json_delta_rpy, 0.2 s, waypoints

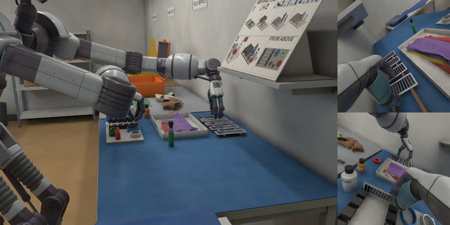R 439 326 61, 1 15 -99, 94 33 6, 0, tips 22 47 153, 31 65 155, 6 66 154. L 827 477 50, 1 -2 -100, -29 96 -2, 63, tips 21 -16 153, 30 -100 154, 6 -101 154. Base. Camera 847 -1097 455, -16 96 -25, 99 16 -2

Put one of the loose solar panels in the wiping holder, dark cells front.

{"right": {"position": {"x": 0.0, "y": 0.0, "z": -2.0}, "thumb": {"thumb_x": 2.6, "thumb_y": 16.9, "thumb_z": -6.0}, "index": {"index_x": -1.1, "index_y": -10.9, "index_z": -4.3}, "middle": {"middle_x": -0.2, "middle_y": -5.4, "middle_z": -2.1}}, "left": {"thumb": {"thumb_x": 0.2, "thumb_y": -0.5, "thumb_z": 0.0}, "index": {"index_x": 0.0, "index_y": -0.2, "index_z": 0.0}}, "base": {"forward": 0.1, "left": 0.2, "turn_left": 0.0}}
